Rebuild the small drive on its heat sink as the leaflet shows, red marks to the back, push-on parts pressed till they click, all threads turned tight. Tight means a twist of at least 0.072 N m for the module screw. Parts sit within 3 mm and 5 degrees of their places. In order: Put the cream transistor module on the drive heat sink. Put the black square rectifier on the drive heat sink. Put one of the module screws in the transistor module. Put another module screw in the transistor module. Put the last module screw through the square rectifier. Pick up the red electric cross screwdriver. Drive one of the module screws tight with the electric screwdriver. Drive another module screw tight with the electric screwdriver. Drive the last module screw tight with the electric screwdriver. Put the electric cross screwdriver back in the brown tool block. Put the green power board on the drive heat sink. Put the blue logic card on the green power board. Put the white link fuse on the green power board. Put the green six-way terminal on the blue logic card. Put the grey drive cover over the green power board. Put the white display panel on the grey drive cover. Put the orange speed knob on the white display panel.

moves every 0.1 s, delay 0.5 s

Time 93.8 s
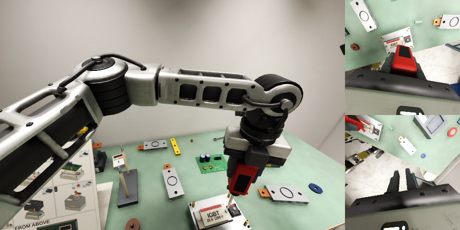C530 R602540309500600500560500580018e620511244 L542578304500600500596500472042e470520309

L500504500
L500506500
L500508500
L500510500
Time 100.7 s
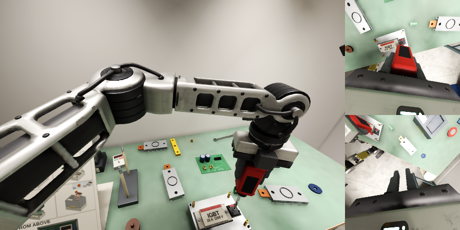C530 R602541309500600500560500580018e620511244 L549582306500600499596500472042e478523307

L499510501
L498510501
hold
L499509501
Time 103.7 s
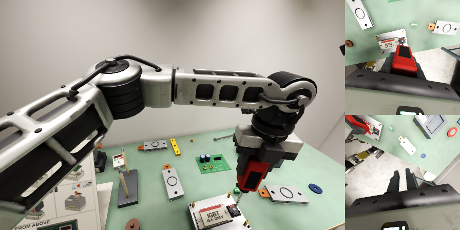C530 R602541309500600500560500580018e620511244 L549575306500600499598499480042e477519306

L464490511500489501500
L463490511500489500500
L458488513500488500500e458491502
L453487514500487500500e453490499
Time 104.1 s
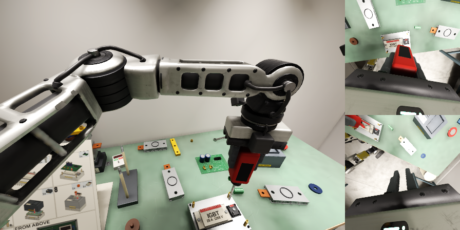C530 R602541309500600500560500580018e620511244 L540570309501600499600499490042e467516309

L450486515500486500500
L449486515500486501500
L449485516500485501500
L449485515500485500500
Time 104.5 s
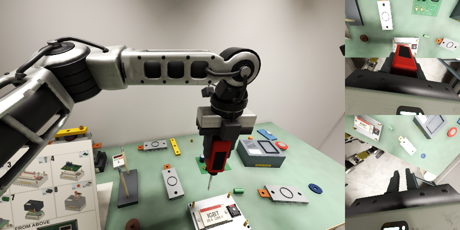C530 R602541309499600500560500580018e620511244 L523566314501600500600499507042e451513311

L449486515500485500500
L450486515500486501500e462499485
L453487513499487501500e466499484
L457488512500488500500e469501484
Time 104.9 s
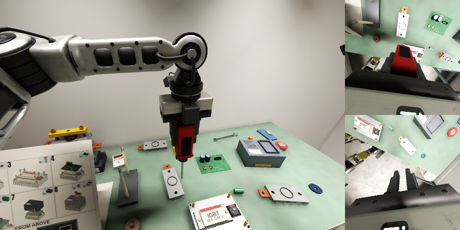C530 R602541309499600500560500580018e620511244 L502560320500600500596500528042e430511309

L460489511500488500500e473502485
L462490510500489500500e477503486
L463491509500489500500e478504486
L463492508500489501500e480504486
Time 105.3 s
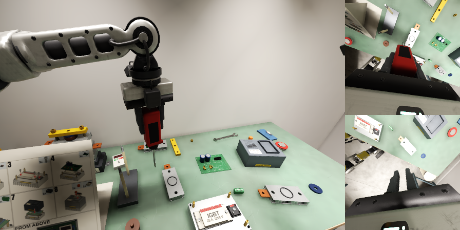C530 R602541309499600500560500580018e620511244 L480554327500600499588500547042e413511303

L463492508500489501500e481505486
L463494508500489500500e482506486
L462495507500489500500e482505485
L462496506500489500500
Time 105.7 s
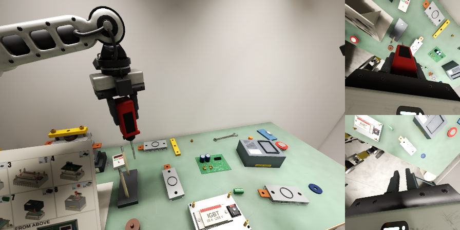C530 R602541309500600500560500580018e620511244 L464551331501600499579500562042e402513296

L462496505500489501500
L462498505500489501500
L462500504500489500500
L461501503501489500500
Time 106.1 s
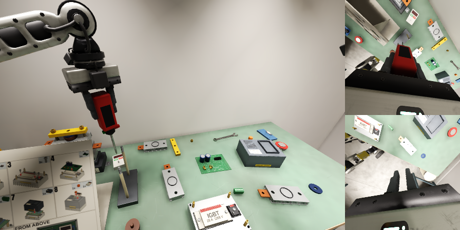C530 R602541309500600500560500580018e620511244 L447548334501600499568500574042e394515290

L460503502500488500500
L460504501500488500500
L458507500500488501500
L457508500500488501500
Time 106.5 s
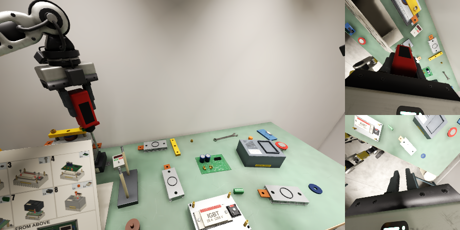C530 R602541309500600500560500580018e620511244 L431548336501600499555500584042e388519284

L459509500500488500500
L462509500500488500500
L463509501500489500500
L464510501500489500500
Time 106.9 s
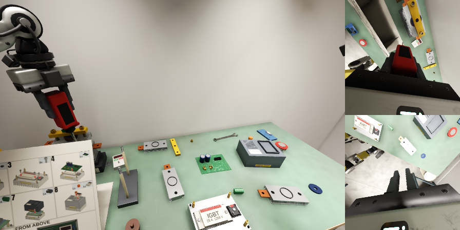C530 R602541309500600500560500580018e620511244 L413550337501600500539500592042e383523278

L464511502500489500500
L464511502500489501500
L463511504500489501500
L464511505501489500500
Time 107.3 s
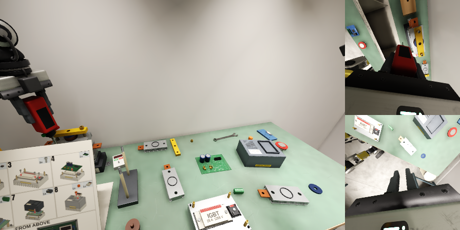C530 R602541309500600500560500580018e620511244 L396555337501600500522500597042e379527273

L465511507501489500500
L465511508500489501500e504495506
L465511511500490501500
L466510512501490500500
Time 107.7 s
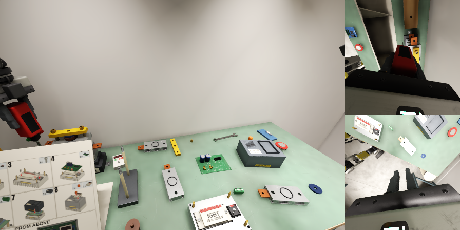C530 R602541309500600500560500580018e620511244 L381560338501600499506501600042e378530271

L472511510500491500500
L479512508500493501500
L489511505
L497510502
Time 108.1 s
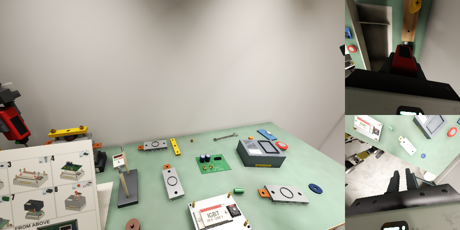C530 R602540309500600500560500580018e620511244 L365564342501600500490500599042e379528273

hold
L501501499
hold
hold
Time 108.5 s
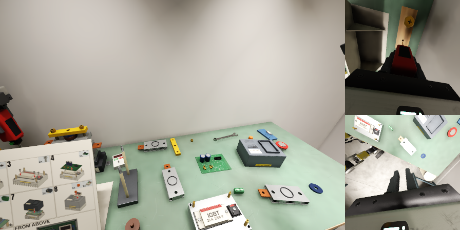C530 R602540309500600500560500580018e620511244 L356570345500600500480500598042e382527279

L501503499
L502508499
L501512499
L500512500
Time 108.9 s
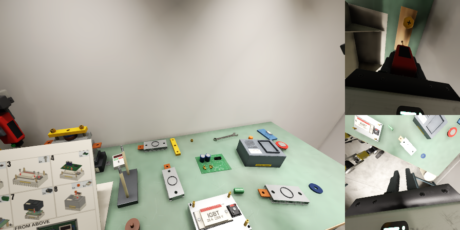C530 R602540309500600500560500580018e620511244 L356572345500600500480500598042e382528278

L500514500
L500517500
L500520499
L500522499
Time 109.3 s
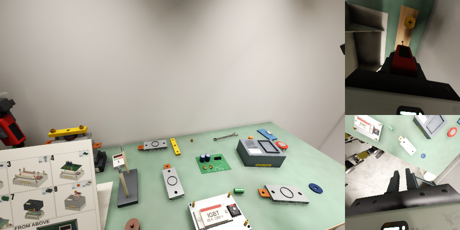C530 R602540309500600500560500580018e620511244 L356575345500600500480500598042e381529278

L501520500
L501516500
L500511500
L500507500
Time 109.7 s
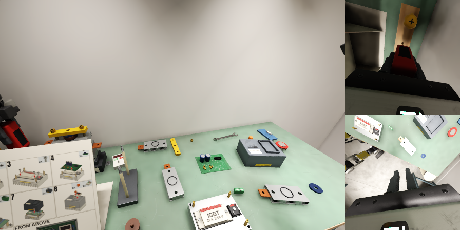C530 R602540309500600500560500580018e620511244 L356583345500600500480500598042e381532277

hold
hold
hold
L500500500500500500520
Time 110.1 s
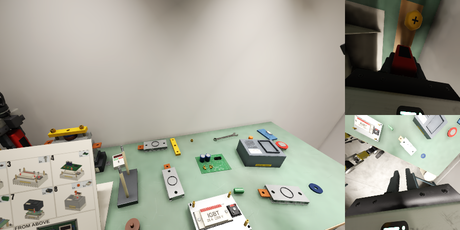C530 R602540309500600500560500580018e620511244 L356590345500600500480500598042e380534276

hold
hold
hold
hold
hold
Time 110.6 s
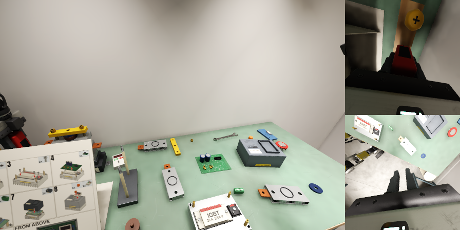C530 R602540309500600500560500580018e620511244 L356591345500600500480500598042e380534277

L500492500
L500482500
L500472500
L501466500
L504463499
L509465497
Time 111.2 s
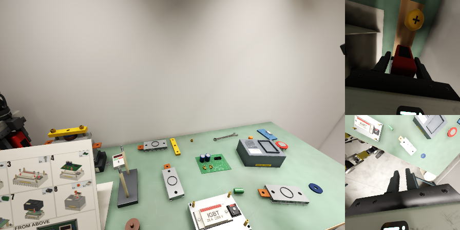C530 R602540309500600500560500580018e620511244 L356591345500600500480500598062e380534277

L522473493
L537482489
L545487487
L548488487
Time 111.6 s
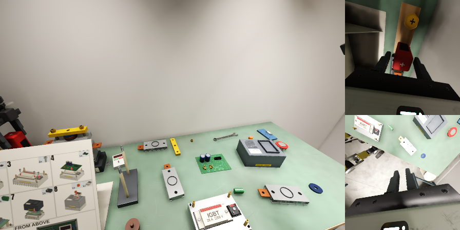C530 R602540309500600500560500580018e620511244 L357579345500600500480500598062e381530277

L549488487e496499490
L549488486
L548488486
L547489487
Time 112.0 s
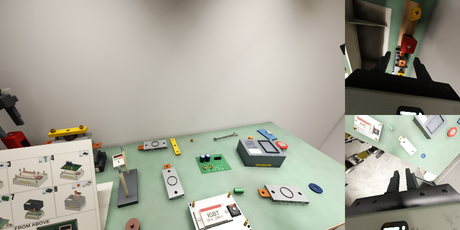C530 R602540309500600500560500580018e620511244 L368568341500600500480500598062e378531271

L544490488
L539491489
L532493491
L525495493
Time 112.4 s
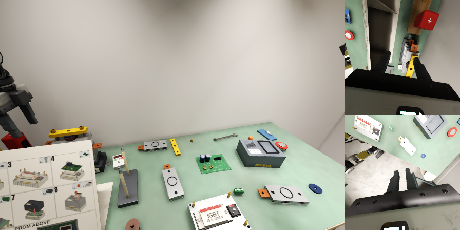C530 R602541309500600500560500580018e620511244 L388563336499600501480499598062e376531268

L518496495
L511497497
L506499499
L502500500
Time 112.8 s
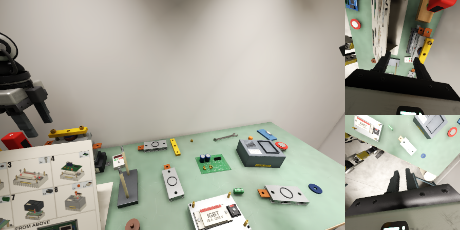C530 R602541309500600500560500580018e620511244 L406559331499600501480499598062e377530270

hold
hold
B498500497
B493500487
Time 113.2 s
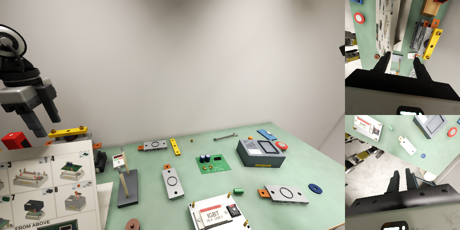C530 R602541309500600500560500580018e620511244 L412557329500600500480500598062e378529271

B485500472
R501500498 L501499499 B476501457
B469502445
R501499498 B464502436
R500499499 L500500500 B462502429
